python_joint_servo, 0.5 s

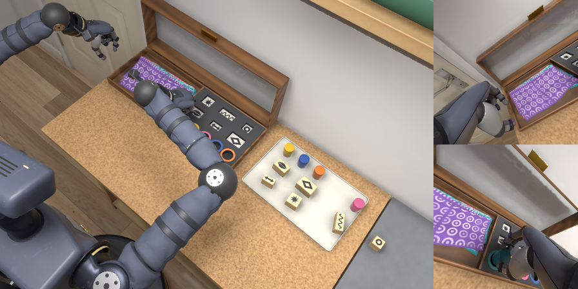R joints 106 15 -92 90 -111 93 -91, 582 -10 76, 0 0 -100, 96 -27 0, 24, tips 15 26 124, 24 64 126, 6 66 125, -10 43 56, -22 41 51. L joints 111 55 -84 93 87 -79 36, 589 274 168, -1 -9 -100, -100 9 0, 19, tips 15 -23 124, 15 -70 126, 6 -43 74, -10 -41 66, -21 -39 60. Torso joints 461. Base. Camera 55 -492 1081, 43 27 -86, 57 -82 2
right.servo_j([1.858, 0.262, -1.601, 1.579, -1.942, 1.615, -1.583])
right.gripper.move(0.024)
right.move_thumb(0.015, 0.026, 0.124)
right.move_index(0.024, 0.064, 0.126)
right.move_middle(0.006, 0.066, 0.125)
right.move_ring(-0.010, 0.043, 0.056)
right.move_little(-0.022, 0.041, 0.051)
left.servo_j([1.945, 0.968, -1.471, 1.620, 1.511, -1.383, 0.621])
left.gripper.move(0.019)
left.move_thumb(0.015, -0.023, 0.124)
left.move_index(0.015, -0.070, 0.126)
left.move_middle(0.006, -0.043, 0.074)
left.move_ring(-0.010, -0.041, 0.066)
left.move_little(-0.021, -0.039, 0.060)
torso.move(0.461)
base.move(0.000, 0.000, 0.000)

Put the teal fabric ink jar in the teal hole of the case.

right.servo_j([1.841, 0.264, -1.614, 1.593, -1.957, 1.604, -1.565])
right.gripper.move(0.010)
right.move_thumb(0.017, 0.043, 0.120)
right.move_index(0.022, 0.055, 0.123)
right.move_middle(0.006, 0.059, 0.122)
right.move_little(-0.021, 0.041, 0.051)
left.gripper.move(0.018)
left.move_thumb(0.015, -0.024, 0.124)
left.move_little(-0.021, -0.039, 0.059)
